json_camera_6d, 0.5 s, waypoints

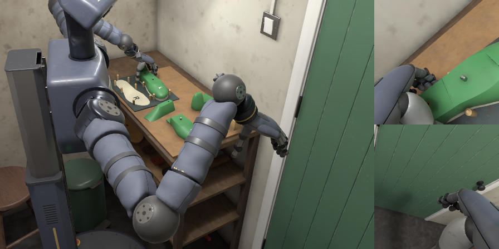R 177 67 982, -5 82 57, 96 -11 25, 96, tips 15 -12 123, 21 106 124, 4 106 125, -13 107 122, -28 104 102. L -199 -233 1872, -7 80 59, -83 28 -48, 72, tips 15 -3 125, 21 -90 126, 4 -90 126, -13 -96 121, -27 -90 109. Base. Camera 925, 5 -82 -57
{"right": {"position": [0.177, 0.067, 0.982], "rotation": [-0.268, -0.558, 0.785, 0.962, -0.113, 0.248], "gripper": 0.096, "thumb": [0.015, -0.012, 0.123], "index": [0.021, 0.106, 0.124], "middle": [0.004, 0.106, 0.125], "ring": [-0.013, 0.107, 0.122], "little": [-0.028, 0.104, 0.102]}, "left": {"position": [-0.199, -0.233, 1.872], "rotation": [0.552, 0.526, -0.647, -0.831, 0.277, -0.483], "gripper": 0.072, "thumb": [0.015, -0.003, 0.125], "index": [0.021, -0.090, 0.126], "middle": [0.004, -0.090, 0.126], "ring": [-0.013, -0.096, 0.121], "little": [-0.027, -0.090, 0.109]}, "base": [0.000, 0.000, 0.000]}

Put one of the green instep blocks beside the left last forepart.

{"right": {"position": [0.177, 0.067, 0.981], "rotation": [-0.268, -0.559, 0.785, 0.962, -0.113, 0.248], "gripper": 0.096, "thumb": [0.015, -0.012, 0.123], "index": [0.021, 0.106, 0.124], "middle": [0.004, 0.106, 0.125], "ring": [-0.013, 0.107, 0.122], "little": [-0.028, 0.104, 0.102]}, "left": {"position": [-0.189, -0.252, 1.835], "rotation": [0.466, 0.551, -0.692, -0.882, 0.227, -0.413], "gripper": 0.071, "thumb": [0.015, -0.003, 0.125], "index": [0.021, -0.090, 0.126], "middle": [0.004, -0.090, 0.126], "ring": [-0.013, -0.091, 0.121], "little": [-0.027, -0.093, 0.108]}, "base": [0.000, 0.000, 0.000]}
